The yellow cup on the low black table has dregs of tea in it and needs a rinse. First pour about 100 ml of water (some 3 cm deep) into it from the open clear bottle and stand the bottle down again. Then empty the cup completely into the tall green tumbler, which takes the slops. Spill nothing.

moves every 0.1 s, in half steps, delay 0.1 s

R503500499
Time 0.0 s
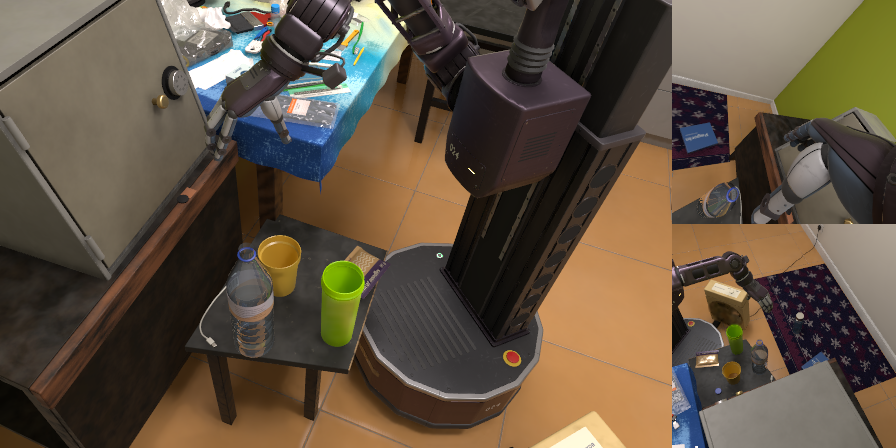C547 R477622392500600500408500460080t513490603i518589604m503590605r489590602l476588586e518584467

Rt500499500i500502500
Rt500493497i500508496m500505498r500502499
Rt500487493i500515492m500511494r500508496l500504497
Rt499484489i500519487m500517488r500512493l499510493
Rt500486489r500517488l498515486
Ri500509492m500509493r500513490l498513488
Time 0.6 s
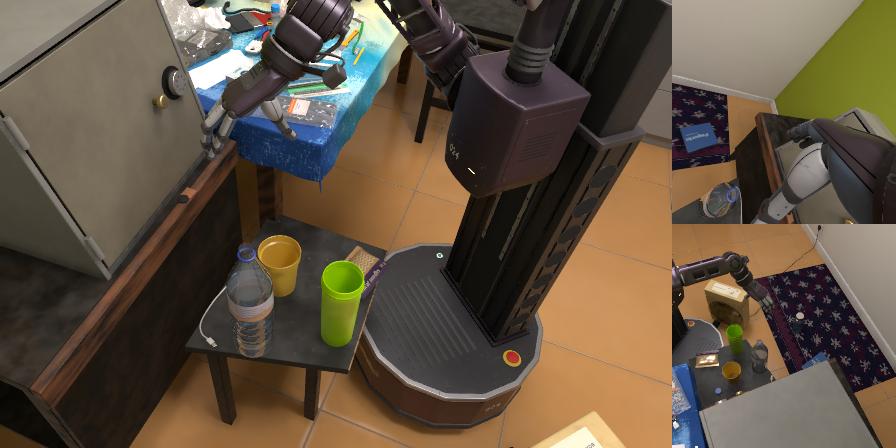C547 R477622392500600500408500460080t512477597i518602598m503600599r489597598l476591584e518584467

Rt500496496i500504496m500505496r500508493
Rt500498498r500504497
Rl499503496
R502494501m500501499
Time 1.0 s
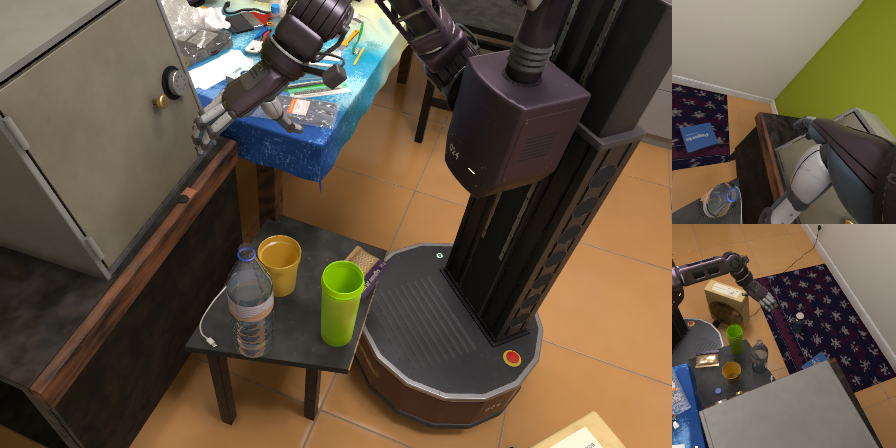C547 R477622392500600500408500460080t512469589i518610590m503610592r489610588l475603573e518584467

R502484501e500486500
R503472499e500470500
R503460499e500458500
R503450499e501456498
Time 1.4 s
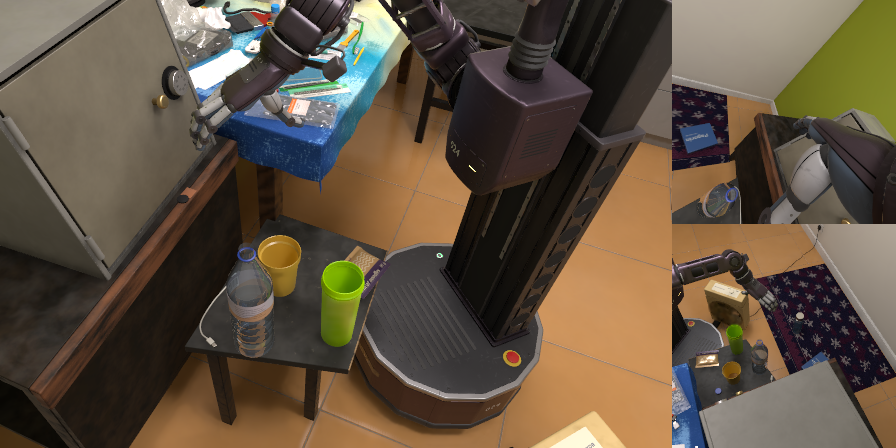C547 R477619392500600500408500460080t512469589i518610590m503611591r489611588l474604572e518581467

R503444499e501456498
R503450499e501456498
R503456499e500458500
R503458499e500458500
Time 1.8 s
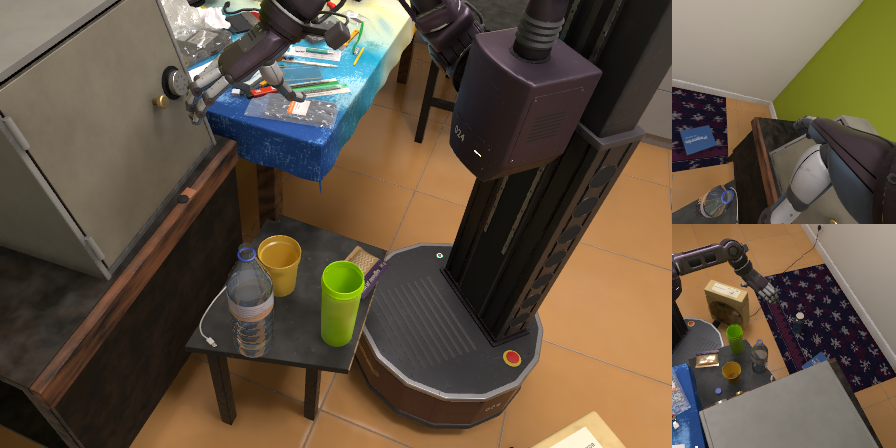C547 R477607392500600500408500460080t512469589i518610590m503611591r489611588l474604571e519569467

R503456499e500458500
R500458500e500456500
R503456499e500456500
R503458499e500458500
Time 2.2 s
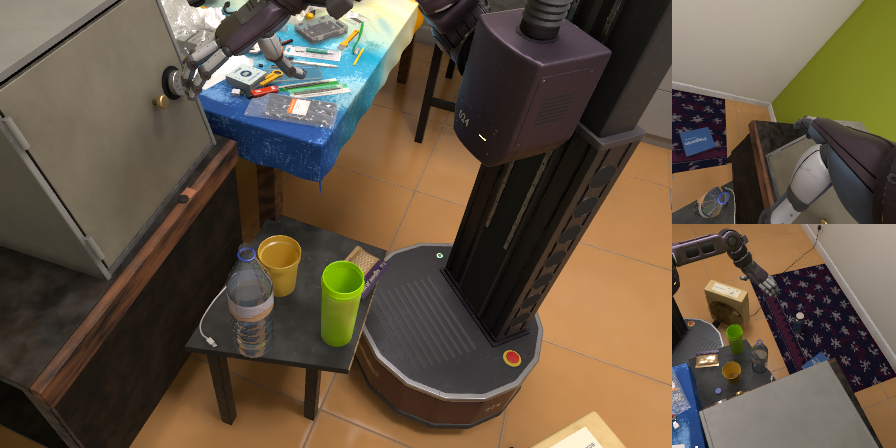C547 R477599392500600500408500460080t512469589i518610590m503611591r489611588l474604571e519562467

R503456499e500458500
R503460499e500458500
R503460499e500458500
R503468499e497458501
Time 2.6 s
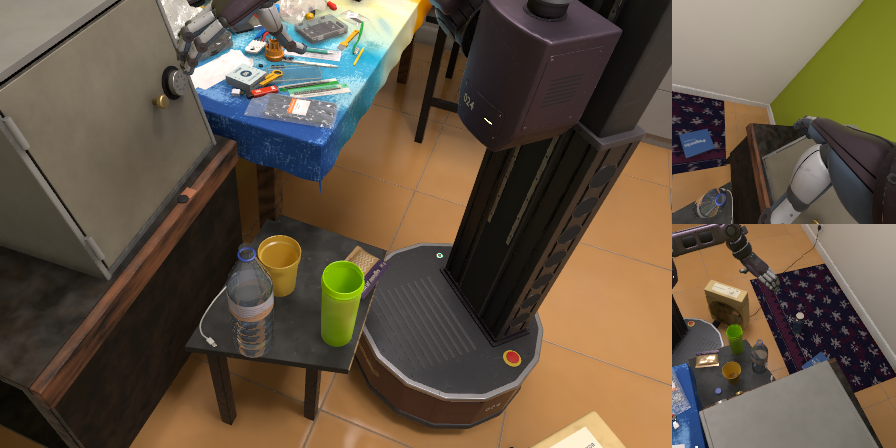C547 R477591392500600500408500460080t512469589i518610590m503611591r489611588l474605571e519553467

R503480499e497470501
R502492501
hold
hold
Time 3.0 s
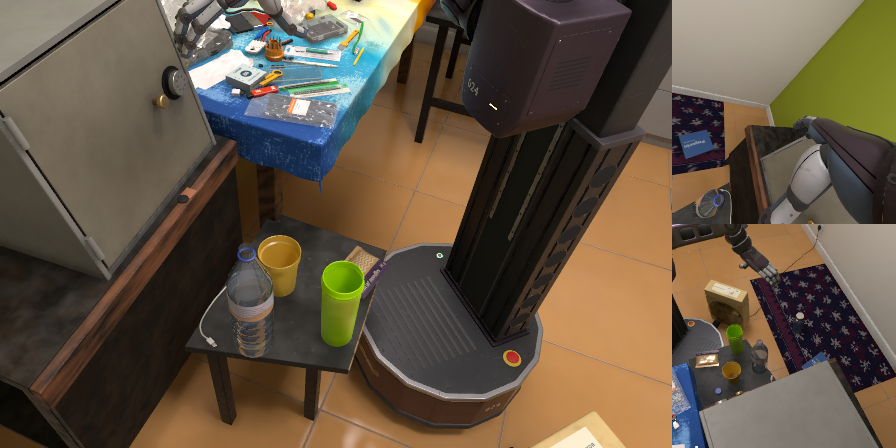C547 R477586392500600500409500460080t512469589i518610590m503611591r489611588l474605571e518547467

hold
R505510491497494497500
R509524482495488492500
R514542473491482484500
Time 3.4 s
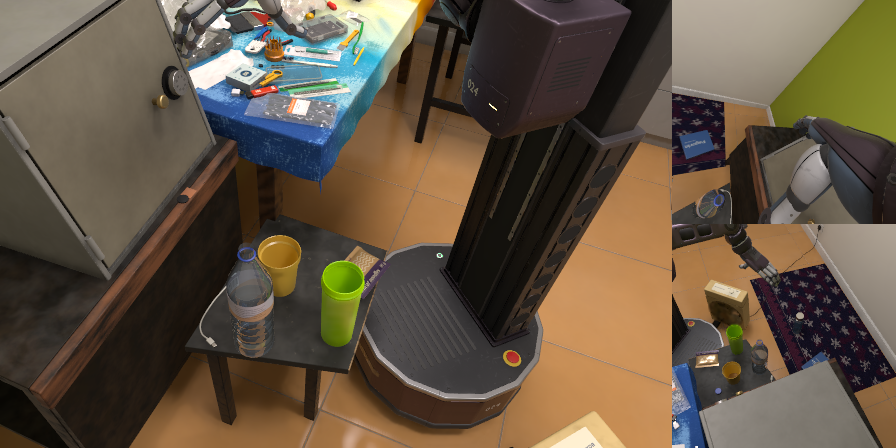C547 R477587392501600499409500458080t512469589i518610590m503611591r489611588l474605571e518548467

R518556464487478478500
R523570455478472473500
R528578448469470469500
R534584444459472466500
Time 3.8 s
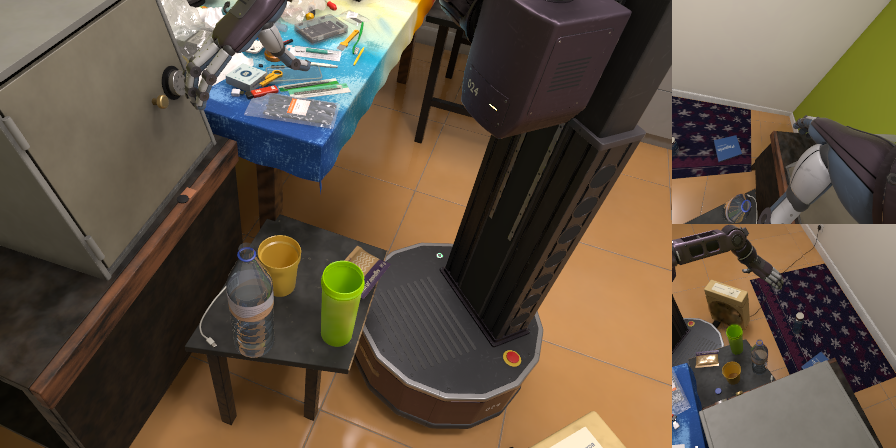C547 R481598384517598490418508444080t512469589i518610590m503611591r489611588l474605571e509556468

R534586442454478464500e440588512
R526582448447488463500e446594514
R515580454443498464500e452598514
R500582466443512468500
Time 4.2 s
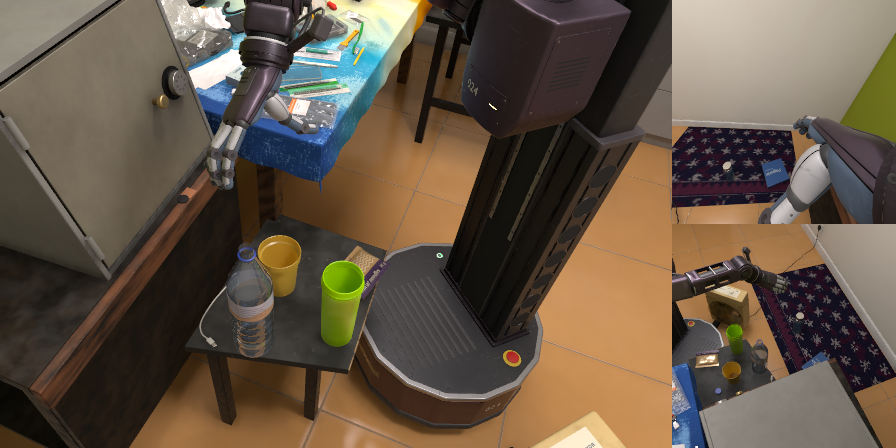C547 R488615372543583465430506429080t512469589i518610590m503611591r489611588l474605571e497573470

R489580477448524472500
R488574491458528476500e512486468
R483562504468528484500e520472456
R472552511474532488500e510498467
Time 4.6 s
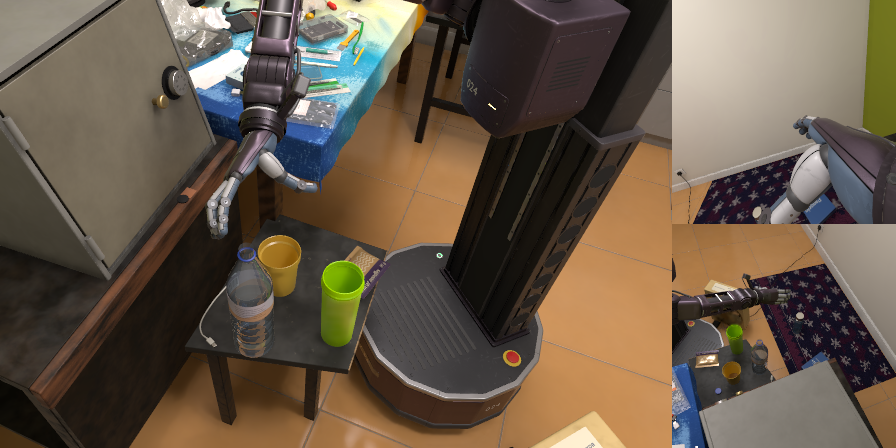C547 R487631366550555433421496438080t512469589i518610590m503611591r489611588l474605571e494582469

R466568524476538489500e492538486
R459594542479550488500e477576511
R459610564483560487500e470610529
R467614577489562490500e475614544
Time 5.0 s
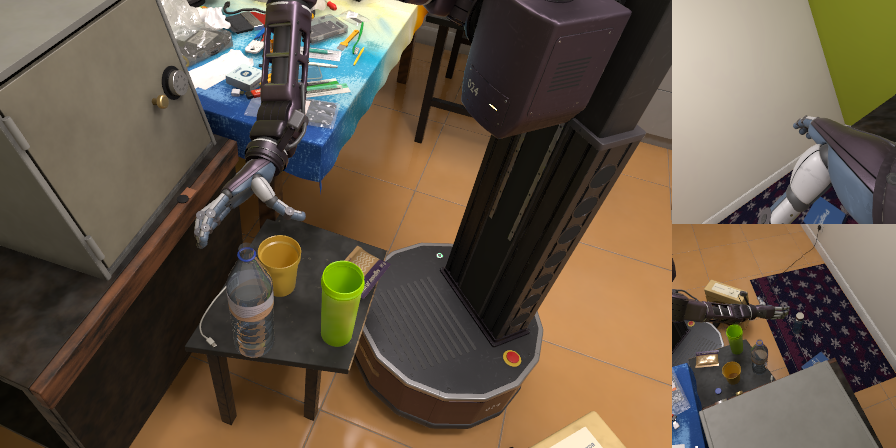C547 R479646370532537413407494463080t512469589i518610590m503611591r489611588l474605571e493589466

R478610588494560493500e486606537
R487604593498556495500e495606541
R496594592501552496500e502596539
R505584589503546497500e512600549
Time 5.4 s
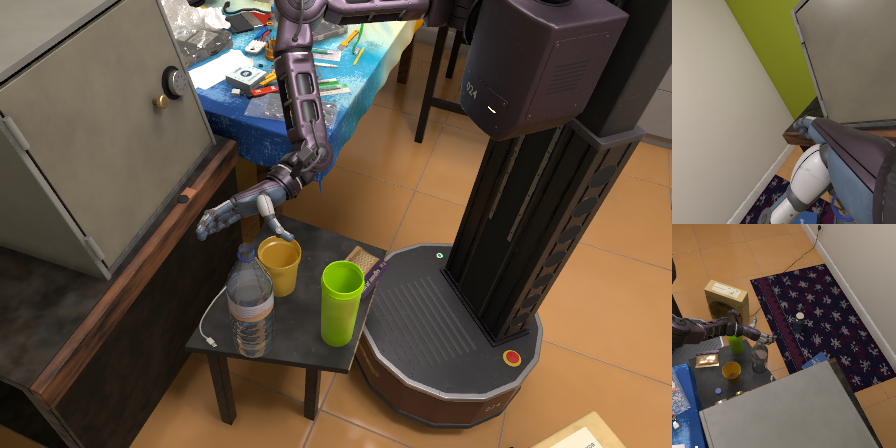C547 R472669388494532405400499506080t512469589i518610590m503611591r489611588l474605571e490612475

R509578567504532500500e517596545
R505572538502518501500e521578525
R503562514e522564510
R504548501e519548505
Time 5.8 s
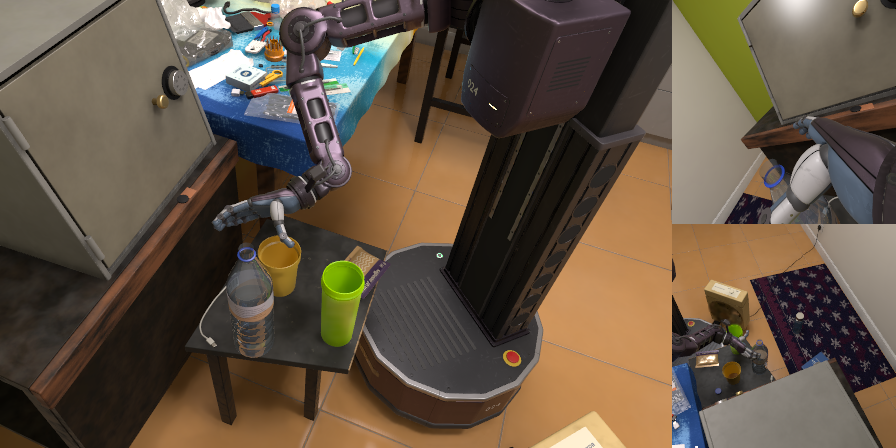C547 R472686403472534410405500530080t512469589i518610590m503611591r489611588l474605571e493631483

R502528501
R503510499
hold
hold
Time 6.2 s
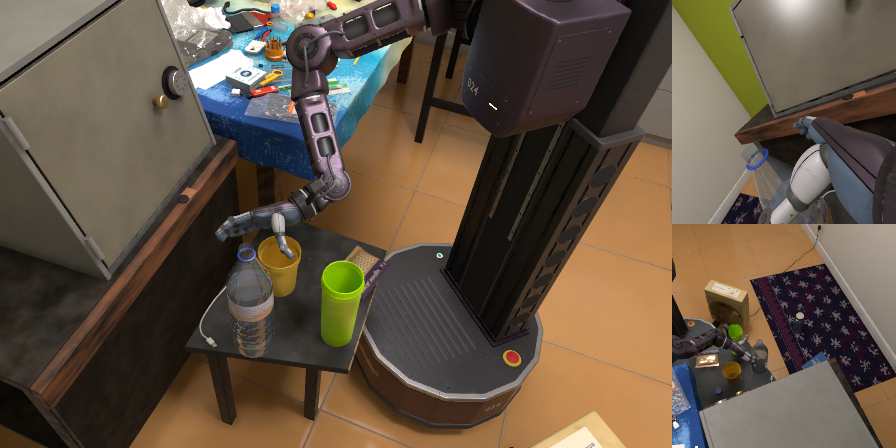C547 R472693403471534410405500530080t512469589i518610590m503611591r489611588l474605571e496637483

R501498498
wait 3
R503498497
hold
R501498498
hold
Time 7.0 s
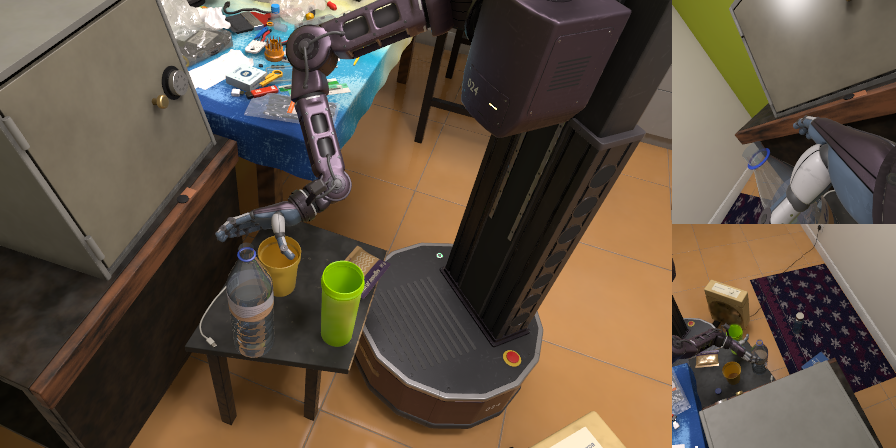C547 R473693403472534410405500530080t512469589i518610590m503611591r489611588l474605571e496637483

R500500500
R501510498
R500526494
R500542489
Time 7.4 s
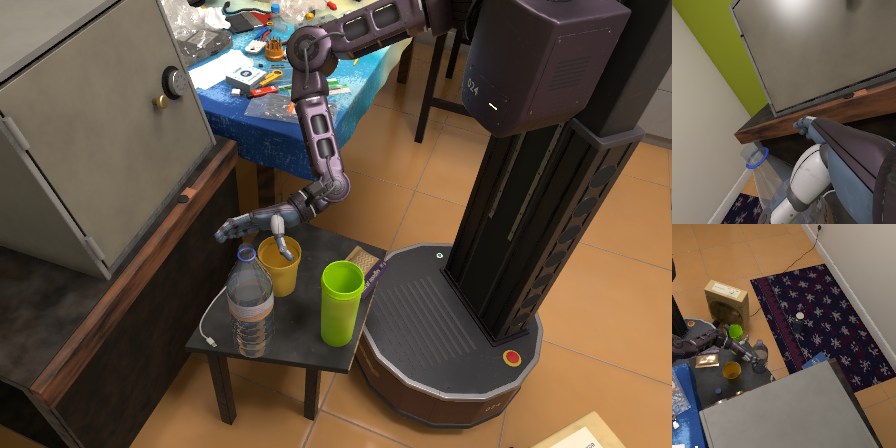C547 R472695403471534410405500530080t512469589i518610590m503611591r489611588l474605571e496638483

R498556489
R498568489
R497574486
R497568486
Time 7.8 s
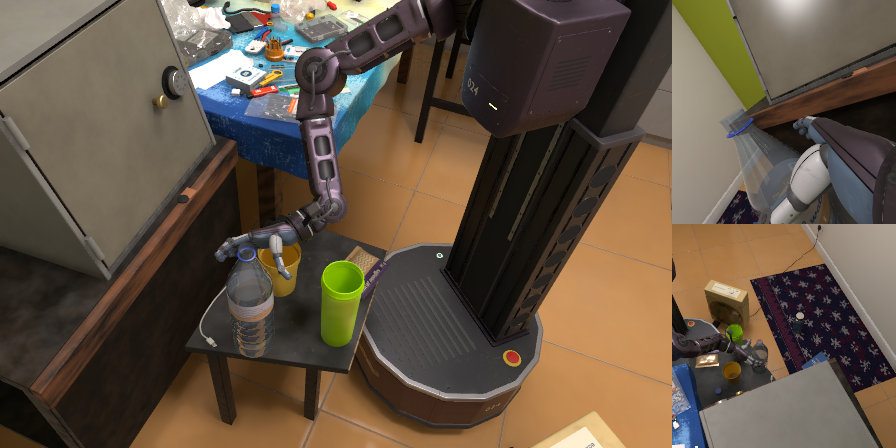C547 R471708400472534410405500530080t512469589i518610590m503611591r489611588l474605571e500645478

R499558487t500504503i500493505m500495504r500494505l502496505
R500546489t500505504
R499536491t500508507i500491507m500489509r500489508l502495505e530534488
R500528494t500509508i500495504m500496504r500494504l501495505e528532493
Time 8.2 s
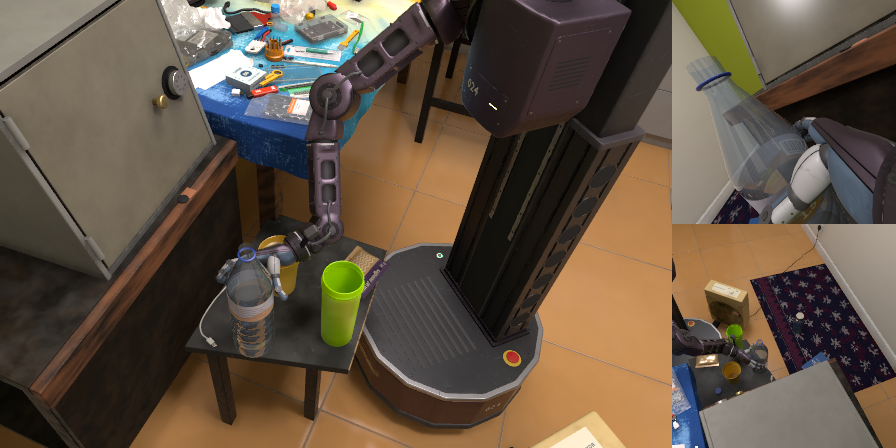C547 R471719398472534410405500530080t512472592i518604594m503606594r489606592l476601575e508654471

R501522496i500495504m500495504r500494504l501496504e521522495
Rt500500501i500499500m500500499r500495503l500495504e512510496
Rt500497497i500497501m500499500
R500500500t500494496m500497502r500500499l499500500
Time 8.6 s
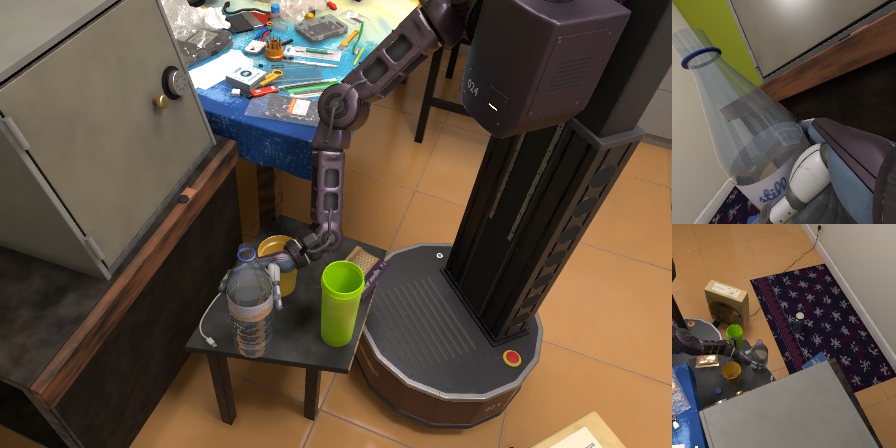C547 R470723397472534410405500530080t512478598i518599598m503601598r489598598l477595581e512659470

Rt500503501i500496502m500496503r500495503l500495504
Ri500497502m500495503r500496503
Ri500498502m500495503
Rt500503501i500498502m500495503r500495502l500495503
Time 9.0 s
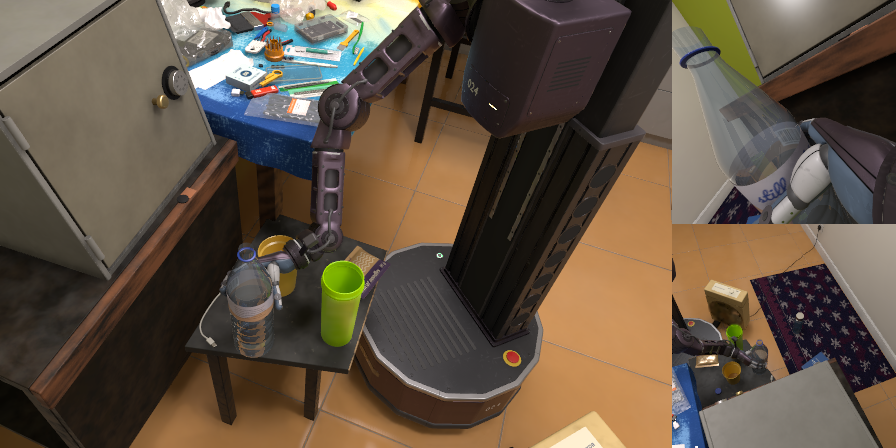C547 R470723397472534410405500530080t512479598i518596600m503597601r490594600l476590584e513659470

Rt500504502i500496503m500495503r500494501l500496503
Rt500504502i500495503m500495502r500494501
Rt500504502i500493503m500495501r500494501
Rt500504503i500498501m500495501r500494500l500496502
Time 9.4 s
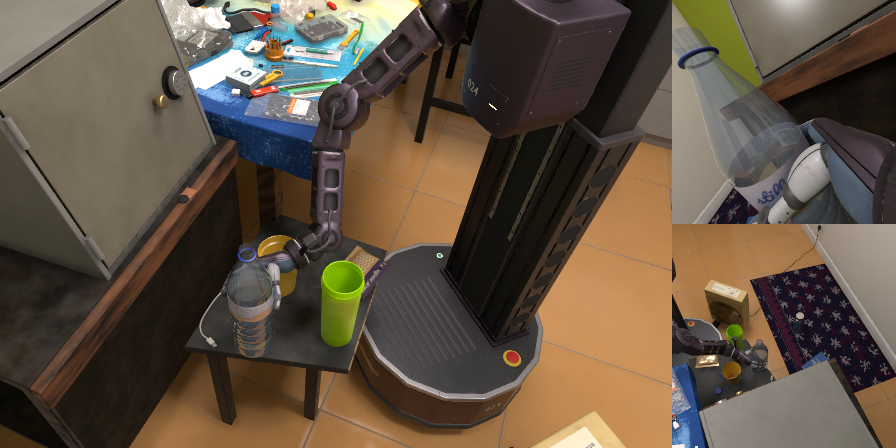C547 R470723397471534410405500530080t512484600i518592603m503590605r490587602l476585587e513659470

Rt500499499m500495500r500495500l500496502
Rm500494501r500501500l500495502
Rm500495500r500501500l500495502
Rm500495500
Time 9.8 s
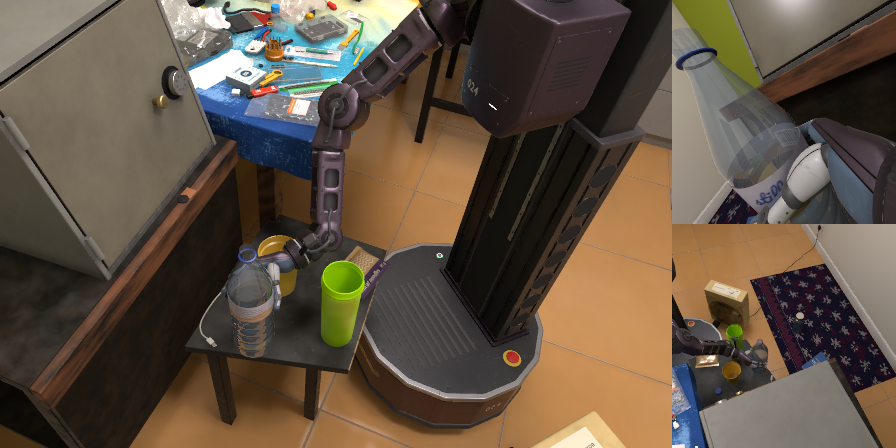C547 R470723397471534410405500530080t512483600i518592603m503584605r490585602l477579590e513659470

Rt500502501i500497501m500501500r500499500l500501500
Rt500507503i500494502m500499500l500504498
Rt500513504i500493502m500497500r500498501
Rt500514504i500493502m500494500r500497501
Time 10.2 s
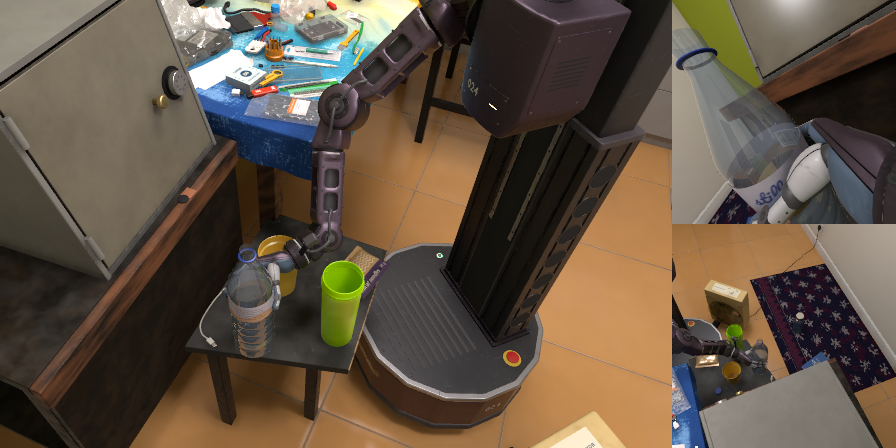C547 R470723397472534410405500530080t512486601i518588605m503583605r490584602l477579590e513659470

Rt500510502m500493500
Rt499510502i500492502m500491500l499500500
Rm500491500l500501500
hold
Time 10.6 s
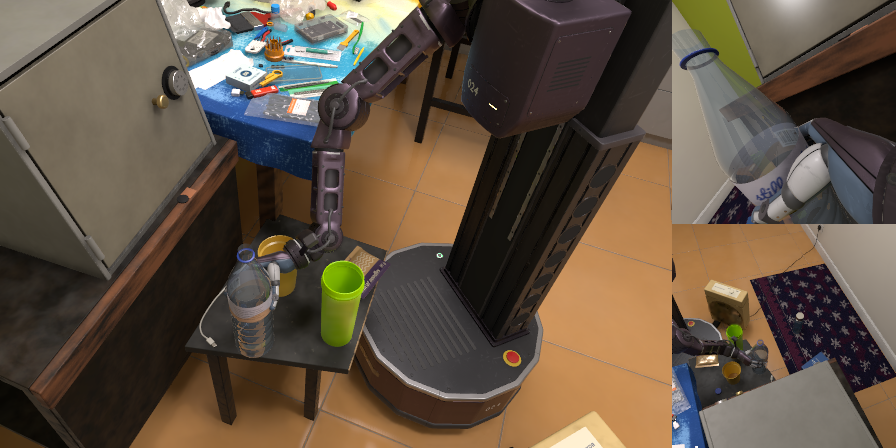C547 R470723397472534410405500530080t513491603i518586605m503582605r489583603l477578590e513659470

hold
R500490500
R501480498
R501468498
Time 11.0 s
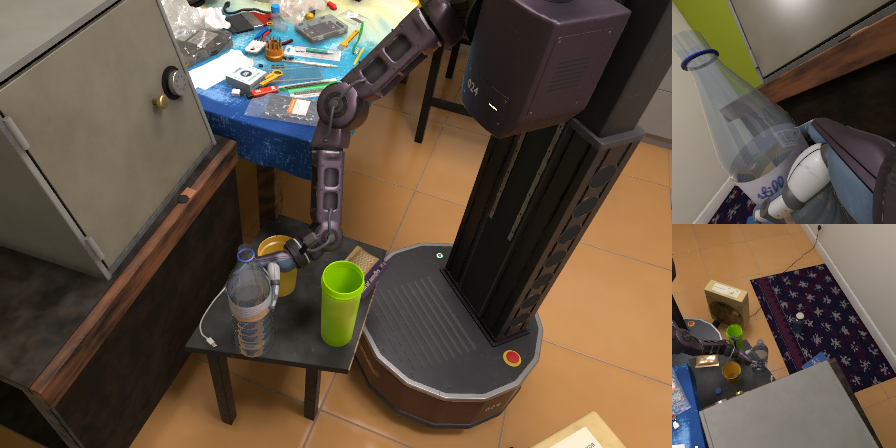C547 R470721397471534410405500530077t512493603i517585605m503581605r489583603l477580590e511658471

R503462499
R502464501
R502472501
hold
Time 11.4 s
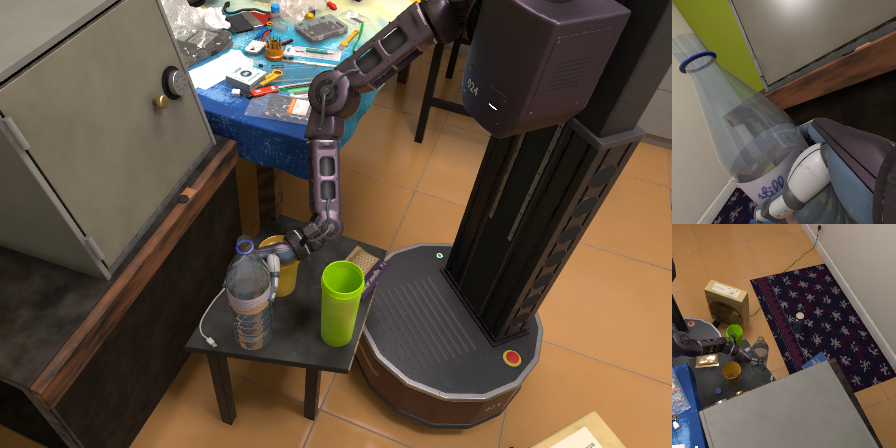C547 R470715397471534410405500531077t512493603i517584605m503581605r489583603l477580590e508655474

R501494498t499505501i500496501r500497500
hold
hold
R503492499501500498500
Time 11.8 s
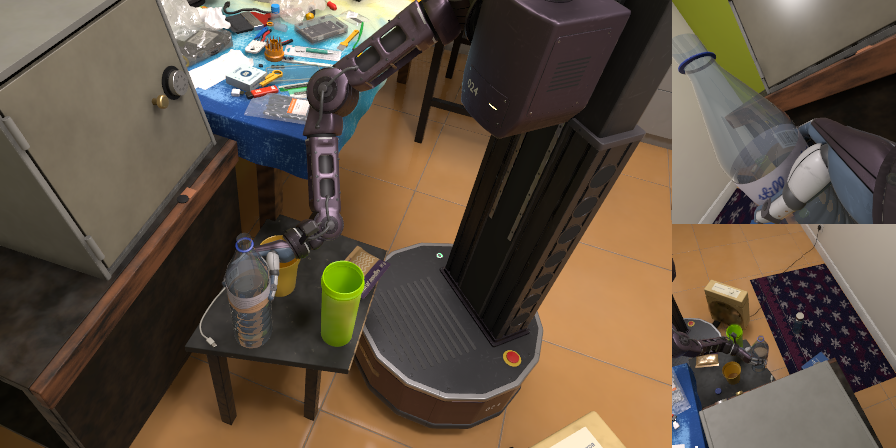C547 R470714397471534410405500530078t511492603i517584606m503581605r489582602l477580590e507654474

R503488497500500494500
R503490497499504485500t502506501r501497500
R504496495498508476500
R504500495500512472500
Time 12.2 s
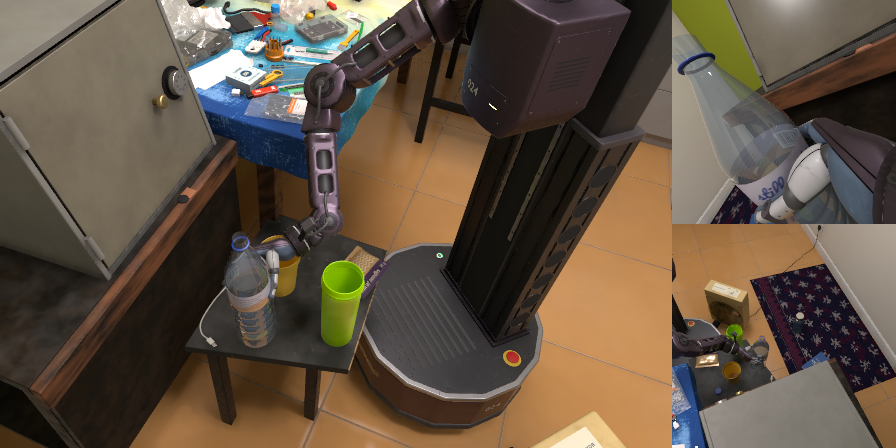C547 R470713397472536411406508532077t511492603i517584606m503581605r489582602l477580590e505652475

R504502495498518471500r500496501
R507502494498524471500
R508504495497524473500
R507504494496526475500
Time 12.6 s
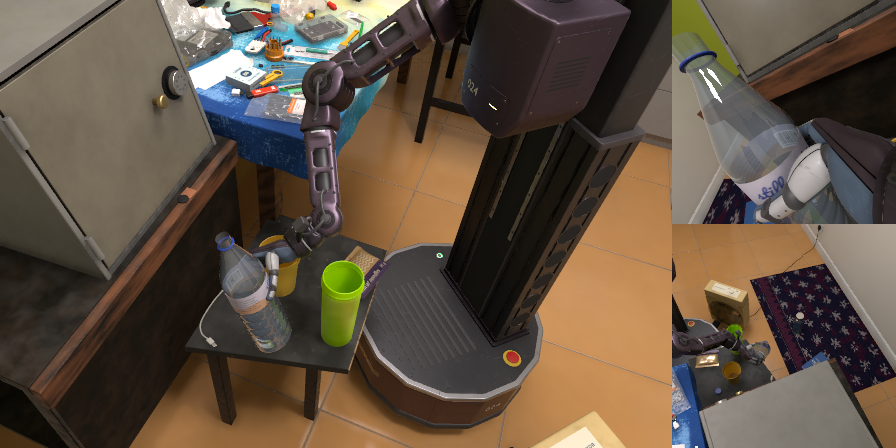C547 R471714396467541415416529546077t512493603i517584606m503581605r489582603l477580590e505651474

R506504496494528476500
R506504496494528476500
R506504496492528476500
R506504496491528478500
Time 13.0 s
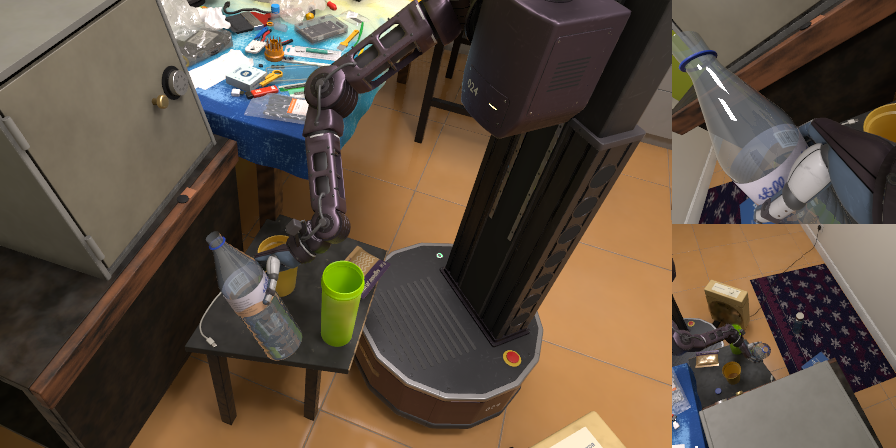C547 R471716395459543420431543558077t511493603i517584606m503581605r489582603l477580590e506652471

R506504496491528479500
R504504495491528479500
R504504495488528481500
R506504496486530480500
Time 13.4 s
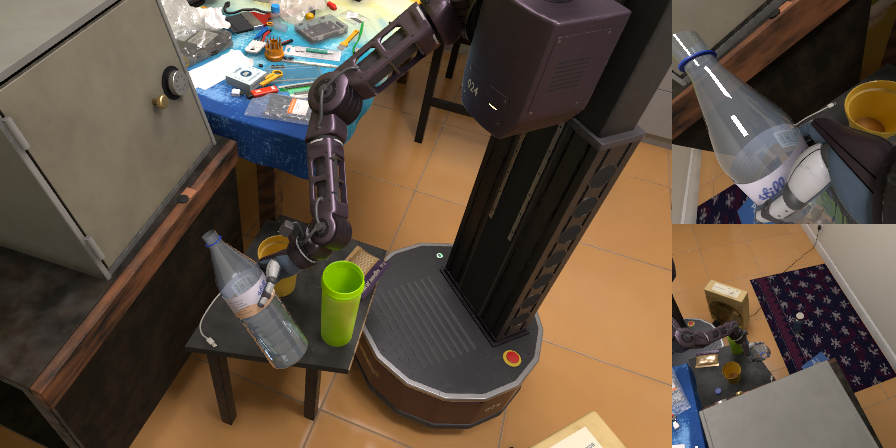C547 R472717394449544426452557567077t511493603i517584606m503581605r489582603l477580590e508653468

R506504496488530481500
R504504495487528482500
R506506496485530484500
R505506498484530486500
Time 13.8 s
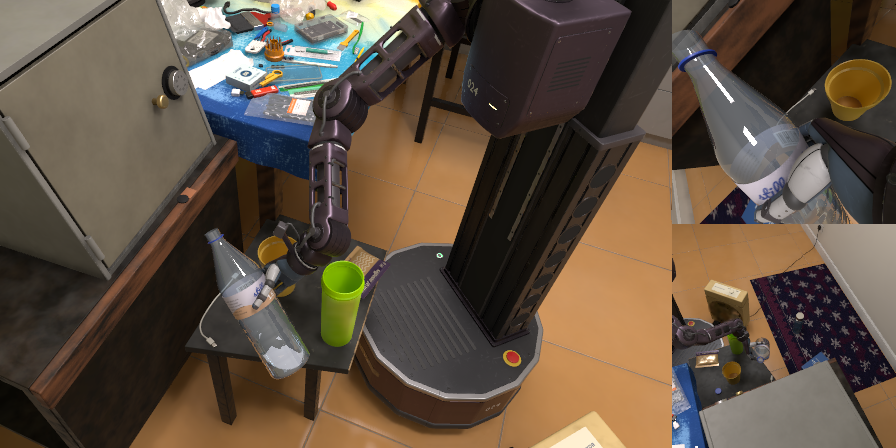C547 R472718394440544434475568569077t511493603i517584606m503581605r490582603l477580590e510655464

R506504496484530486500
R504504495481530487500
R507506494481530487500t503505501m500492500r499496501
R506506496481530489500
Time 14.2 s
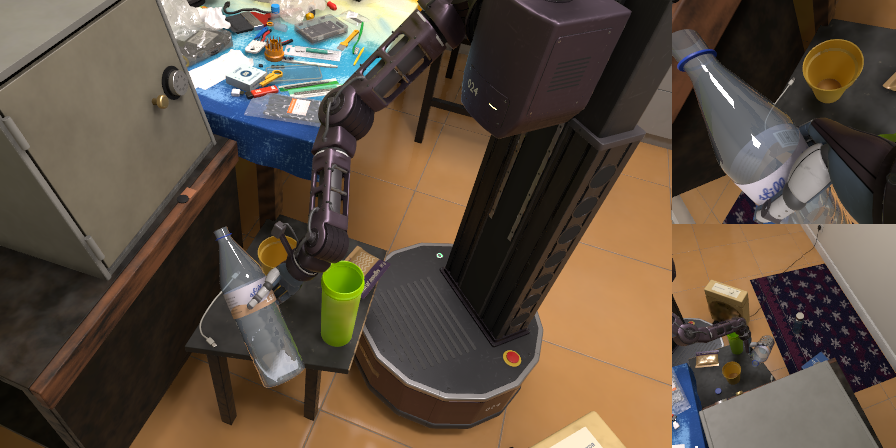C547 R472720393430543443497578563077t511493603i517584606m503581605r490582603l477580590e513657461

R504504495480530490500
R504504495482530491500
R507506494482530491500i499497501r500498500
R507506494481532493500
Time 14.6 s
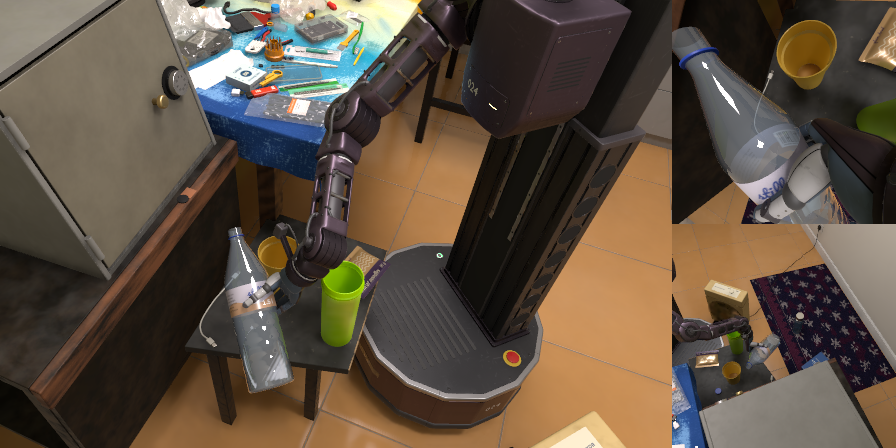C547 R473721392421542454515585551077t512493603i517584606m503581605r489582603l477580590e517658458

R504506495481532495500
R505506493480532497500e511498481
R507506494480532497500e506494477
R505506493482532497500e508490473
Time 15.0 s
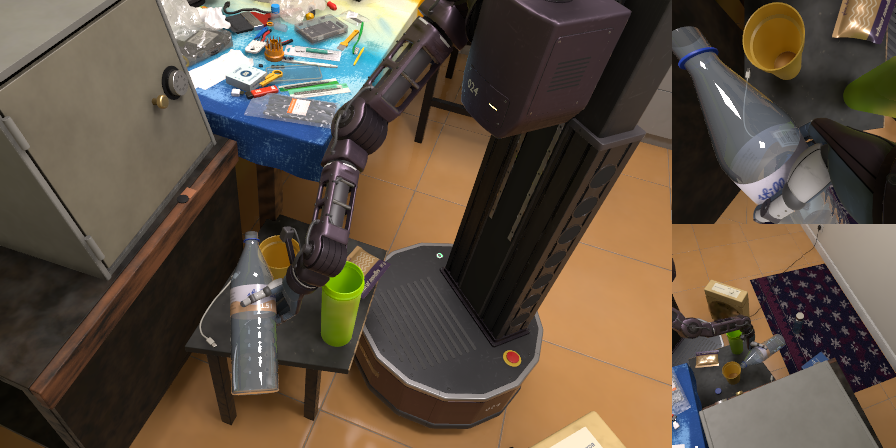C547 R473723392414539468528590534078t512493603i517586605m504581605r489582603l477580590e520659454

R504506495483532500500e509492469
R504506495487530501500
R505506493489526500500
R504506495494520500500
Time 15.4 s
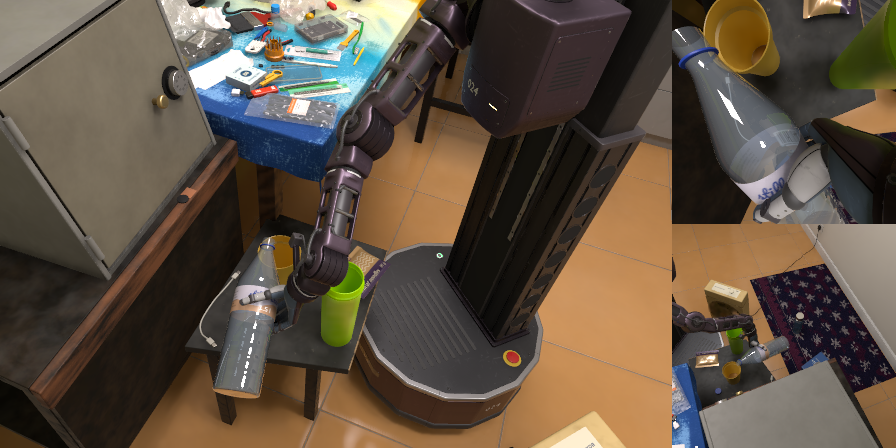C547 R474725391408537485534592518078t512493603i517586605m504581605r489582603l477580590e522657447

R502504494496514500500
hold
Rt500505501i500495501r500497501
R502498501
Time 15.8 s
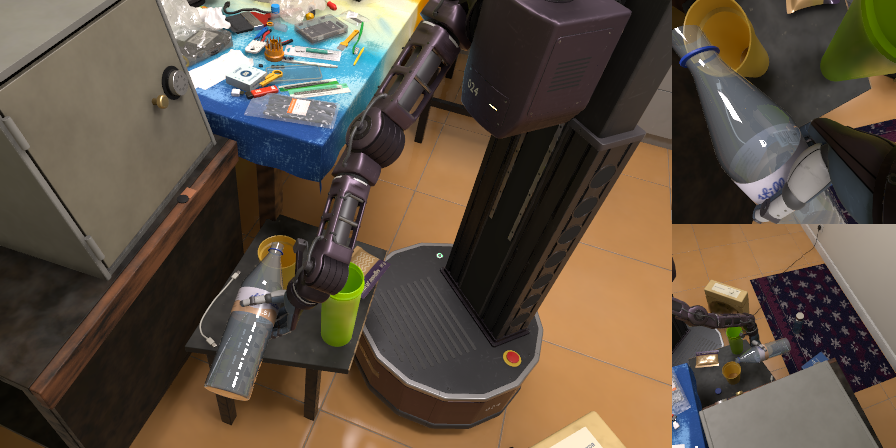C547 R474726391407536492535593513078t512493603i517586605m504581605r489582603l477580590e527655441

hold
hold
R501498498493500502500
R501498498486498503500
